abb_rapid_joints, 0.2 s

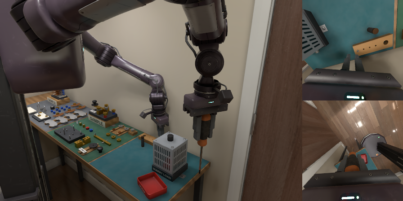R joints 116 53 -127 115 -69 7 -122, 431 -249 334, 0 0 -100, -100 -1 0, 29. L joints 46 36 -76 74 -59 -32 119, 483 204 79, 10 2 -100, -9 100 2, 14. Torso joints 944. Base. Camera 116 -721 647, 30 88 -36, 94 -33 -1
T_ROB_R: MoveAbsJ [115.6,52.9,-127.1,114.8,-68.9,7.0,-122.5], vmax, fine, tool0;
T_ROB_R: g_MoveTo 28.8;
T_ROB_L: MoveAbsJ [46.0,36.1,-76.3,73.6,-59.3,-32.0,118.9], vmax, fine, tool0;
T_ROB_L: g_MoveTo 13.8;
Set_torso [944.0];
Set_base [0.0,0.0,0.0];

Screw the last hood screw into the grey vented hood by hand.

T_ROB_R: MoveAbsJ [115.5,52.9,-127.1,114.7,-68.9,7.0,-122.5], vmax, fine, tool0;
T_ROB_R: g_MoveTo 0.3;
T_ROB_L: MoveAbsJ [43.5,36.4,-75.5,70.8,-54.6,-31.7,121.8], vmax, fine, tool0;
